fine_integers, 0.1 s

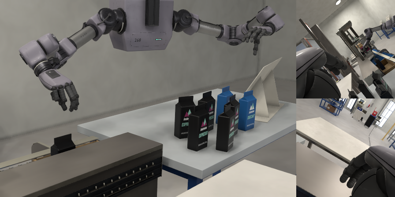R 552 -602 997, 14 20 -97, 94 28 19, 32, tips 14 23 124, 23 71 125, 5 70 125, -11 40 66, -27 37 59. L 452 331 1154, 15 -55 -82, -21 79 -57, 96, tips 15 12 123, 26 -106 124, 5 -106 125, -16 -106 122, -40 -102 103. Base. Camera 1784 -1059 1354, -82 51 -24, 52 85 3
55164,-60207,99724,-18429,-25042,-3810,3197,1447,2326,12430,2259,7051,12517,500,6996,12480,-1132,4030,6600,-2701,3745,5940,45156,33090,115360,-3754,28986,-9061,9600,1544,1236,12299,2593,-10553,12436,500,-10648,12496,-1610,-10625,12191,-3971,-10195,10322,0,0,0

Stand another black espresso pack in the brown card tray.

56140,-54858,101027,-18334,-25048,-3936,3220,1453,2299,12432,2294,7057,12516,500,7005,12477,-1143,4046,6557,-2725,3740,5949,45133,33158,115356,-3741,29005,-9022,9600,1554,1240,12313,2619,-10512,12479,500,-10577,12522,-1634,-10677,12185,-3984,-10202,10330,-3,-7,1
